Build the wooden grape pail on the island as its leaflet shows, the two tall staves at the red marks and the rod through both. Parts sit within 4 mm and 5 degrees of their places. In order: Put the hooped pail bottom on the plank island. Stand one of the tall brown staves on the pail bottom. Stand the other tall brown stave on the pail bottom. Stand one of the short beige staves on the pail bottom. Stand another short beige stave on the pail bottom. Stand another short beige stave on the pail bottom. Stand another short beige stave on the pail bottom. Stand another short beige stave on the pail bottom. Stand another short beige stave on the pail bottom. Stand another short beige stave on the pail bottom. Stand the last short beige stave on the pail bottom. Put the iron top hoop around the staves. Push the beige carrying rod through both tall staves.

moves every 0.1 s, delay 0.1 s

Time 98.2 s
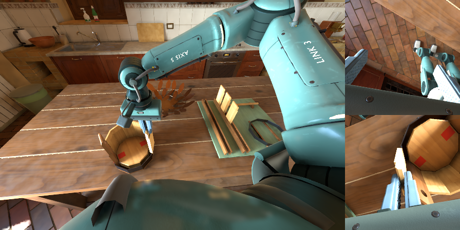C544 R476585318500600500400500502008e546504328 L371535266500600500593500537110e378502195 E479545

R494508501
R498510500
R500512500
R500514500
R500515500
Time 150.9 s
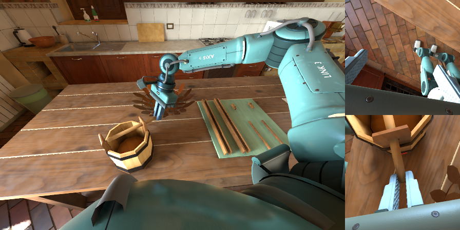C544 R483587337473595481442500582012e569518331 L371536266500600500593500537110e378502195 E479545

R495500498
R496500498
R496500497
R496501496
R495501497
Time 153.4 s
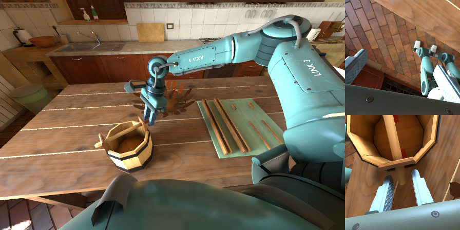C544 R475587332474595481442500582034e562517332 L371536266500600500593500537110e378502195 E479545

R517487512e516494495
R522479515
R523473517
R521470515
R517472512
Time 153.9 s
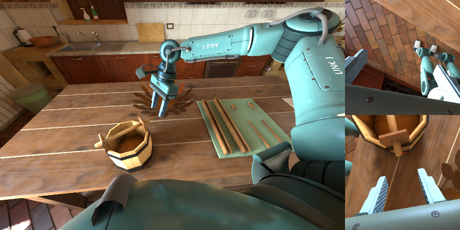C544 R485577339473595481442500582050e570514329 L371535266500600500593500537110e378502195 E479545

R513477510
R508485506
R503493503
hold
R500501500
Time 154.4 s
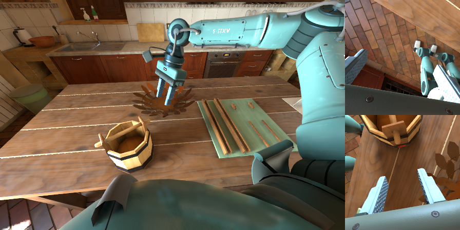C544 R490568343473595481442500582050e575511327 L371535266500600500593500537110e378502195 E479545

hold
hold
hold
hold
hold
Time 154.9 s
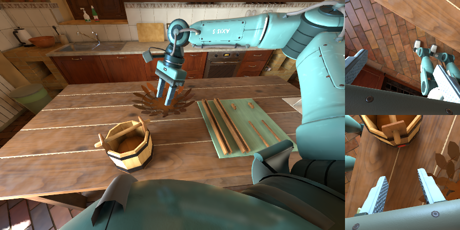C544 R490568343473595481442500582050e575511327 L371535266500600500593500537110e378502195 E479545

hold
hold
hold
hold
hold
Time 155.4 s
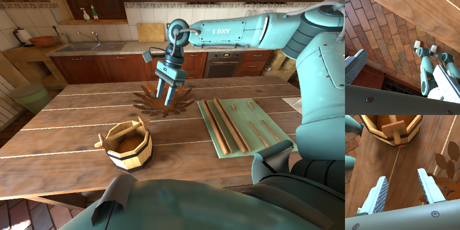C544 R490568343473595481442500582050e575511327 L371535266500600500593500537110e378502195 E479545

done
